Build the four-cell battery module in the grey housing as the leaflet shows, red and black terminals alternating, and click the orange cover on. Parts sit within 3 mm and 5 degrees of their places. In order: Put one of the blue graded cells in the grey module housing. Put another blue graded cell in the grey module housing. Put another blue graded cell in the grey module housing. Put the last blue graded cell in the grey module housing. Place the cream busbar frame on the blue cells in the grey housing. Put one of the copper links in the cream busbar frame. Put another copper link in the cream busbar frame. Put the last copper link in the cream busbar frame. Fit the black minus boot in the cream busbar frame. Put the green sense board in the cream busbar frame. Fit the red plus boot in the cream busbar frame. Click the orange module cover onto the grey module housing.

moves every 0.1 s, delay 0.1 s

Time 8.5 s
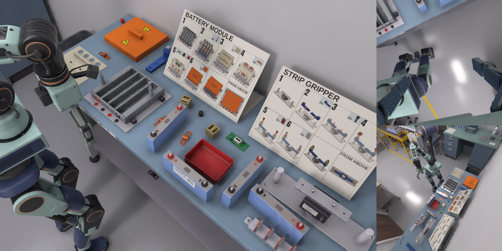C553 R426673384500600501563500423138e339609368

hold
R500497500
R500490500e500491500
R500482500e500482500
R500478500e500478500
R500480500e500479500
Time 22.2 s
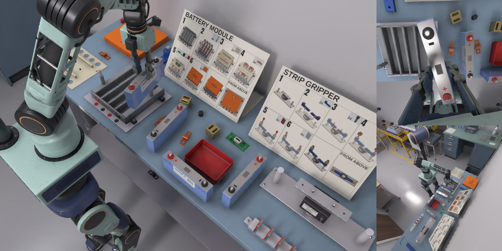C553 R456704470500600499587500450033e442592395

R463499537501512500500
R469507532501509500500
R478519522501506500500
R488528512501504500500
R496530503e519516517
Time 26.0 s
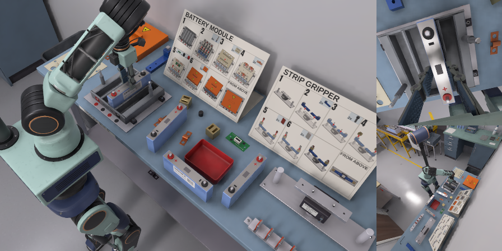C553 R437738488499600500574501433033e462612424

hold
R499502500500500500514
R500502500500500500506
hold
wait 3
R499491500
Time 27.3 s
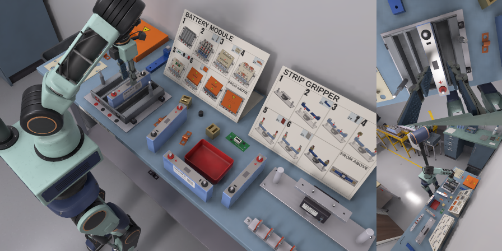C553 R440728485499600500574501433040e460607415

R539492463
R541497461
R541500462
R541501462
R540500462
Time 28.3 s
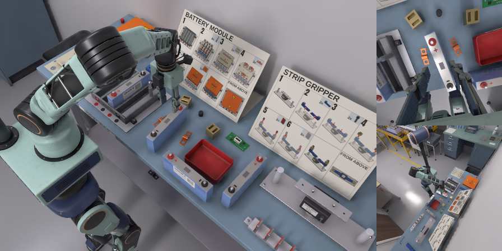C553 R483723445499600501574501433048e460607373

R540500461
R541501462
R540501463
R541500462499500500504
R540500462
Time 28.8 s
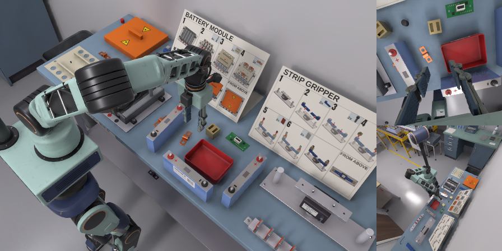C553 R506723425499600501574502433048e460614360

R540500462499500499500
R540500462
R540500463
R541500463
R539501464
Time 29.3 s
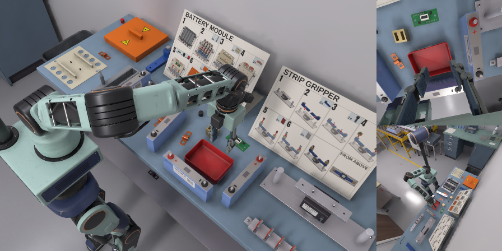C553 R528723404499600501574501433052e464623353

R535504467
R529507473
R520510482
R511510491
R505506497
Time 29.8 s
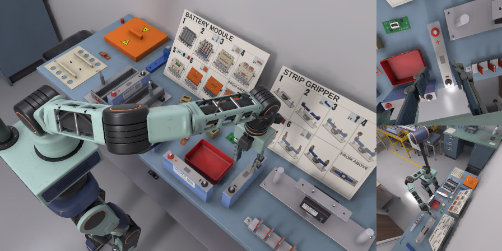C553 R545726388499600501574502433052e469633351

hold
R500501500
hold
hold
hold
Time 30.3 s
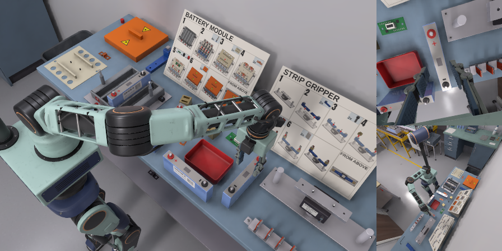C553 R547728387500600500574501433052e470635351

R500508500
R500517500
R500524500
R500524500
R500521500
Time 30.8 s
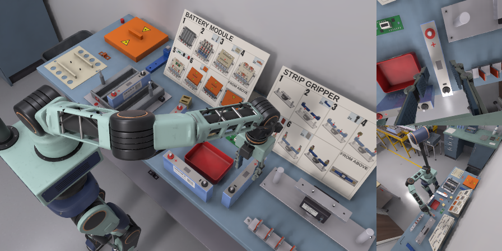C553 R547735387499600500574501433052e471637351

R501515500
R500508500
hold
hold
R500499500500501500469
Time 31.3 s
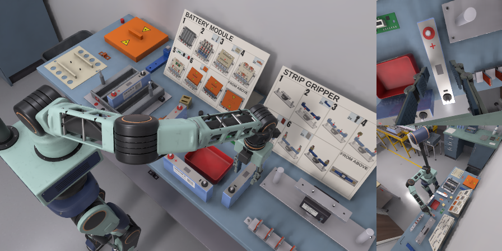C553 R547741387500600500574501433052e473641350

hold
hold
hold
R500500500
hold
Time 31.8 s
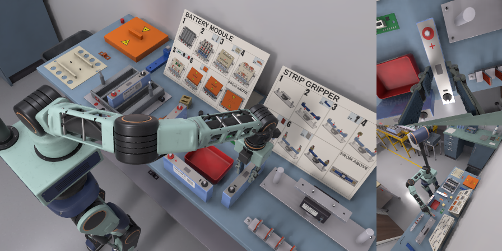C553 R547741387499600500574501432033e473641350

R500499500
R500490500
R500480500
R501467500
R500458500
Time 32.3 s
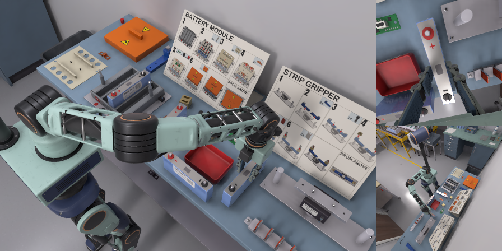C553 R547736387499600500574501432033e472640350

R500464500
R500476501
R500488500
hold
hold
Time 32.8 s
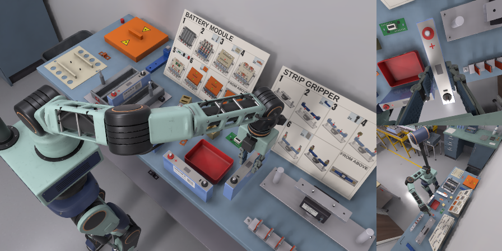C553 R547725387499600500574501432033e469634351

R499486501
R497474502
R492461507
R484457513
R475462523
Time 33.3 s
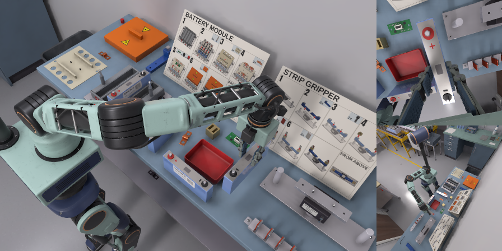C553 R545714389499600500574501432033e467629352

R467471531
R462484535
R461492536
R459496537
R460496536
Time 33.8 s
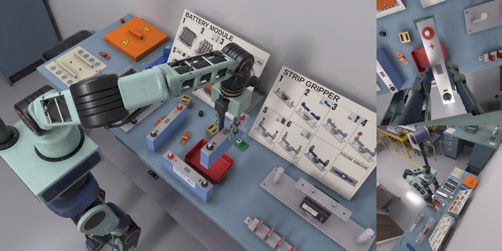C553 R526705406500600500574500432033e458615354

R459496538
R460496537
R461496537
R461496536
R460496536
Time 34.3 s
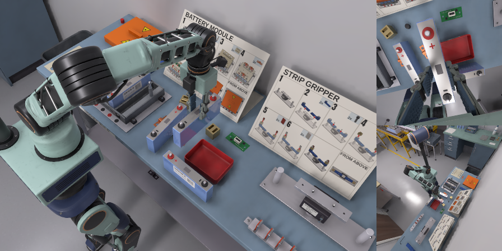C553 R504705426500600500574500432033e452606361

R459496538
R460496538
R461496537
R460496537
R461496536
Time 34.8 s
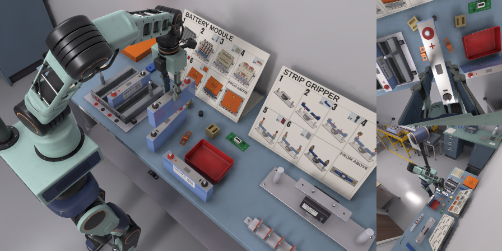C553 R482705446499600499574500432033e449599372

R461496537
R460496537
R460496537
R460496537
R461498536
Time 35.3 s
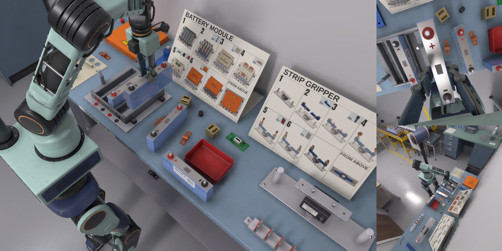C553 R460705466499600499574500432033e448595388

R464503534
R474514525
R484525515
R493530506
R498528501
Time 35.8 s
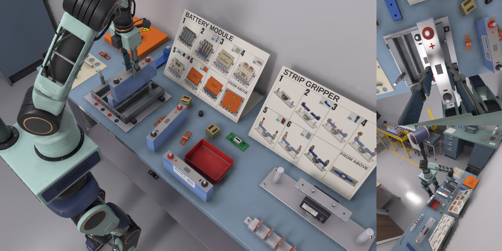C553 R445714480499600499574500432033e450597405

R500522499
R500514499
R501505499
R500499499
hold
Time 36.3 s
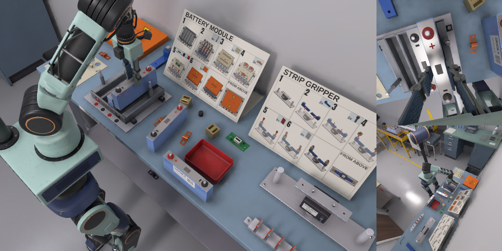C553 R445725480499600499574500432033e455602411

hold
R500498499499499501500
R501500499498499502500
R501502499498500503500
R501503500498501503500
R501504500498500502500
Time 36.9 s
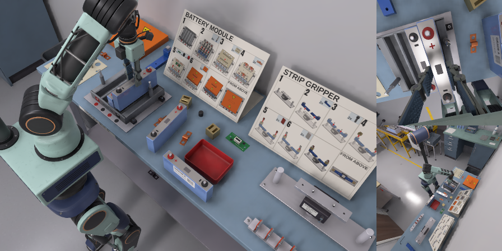C553 R445726480496600497574501433033e458604412

R501503501
R501502502
R502500502
R503499502
R503499502
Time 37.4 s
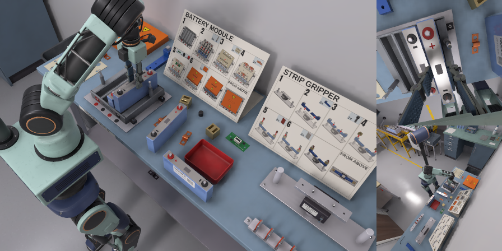C553 R446729481494600495574501433033e461607414

R501500501501500499500
R500501499502500498500
R500502498503500498500
R500503497504500499500
R500503497504500499500
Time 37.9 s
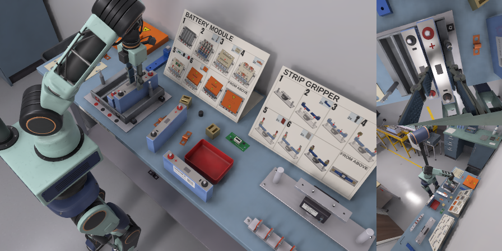C553 R446732481495600497574502433033e461607414

R499503497504500499500
R499503497
R499503498
R499503499
R499503499500500499500
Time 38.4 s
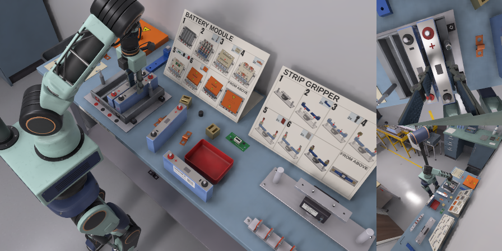C553 R446735480496600503574505433033e460607413

R500503499500500499500
R500502500e504506503
Re505505503
R500499499500500499500
hold
